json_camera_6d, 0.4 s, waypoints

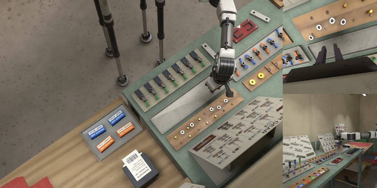R 336 -24 1419, 4 37 93, -84 52 -17, 24. Base. Camera 2236, -5 -37 -93
{"arm": {"position": [0.336, -0.024, 1.419], "rotation": [0.541, 0.774, -0.330, -0.840, 0.515, -0.169], "gripper": 0.024}, "base": [0.000, 0.000, 0.000]}

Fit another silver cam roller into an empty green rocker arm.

{"arm": {"position": [0.403, -0.027, 1.429], "rotation": [0.526, 0.780, -0.339, -0.849, 0.504, -0.158], "gripper": 0.034}, "base": [0.000, 0.000, 0.000]}
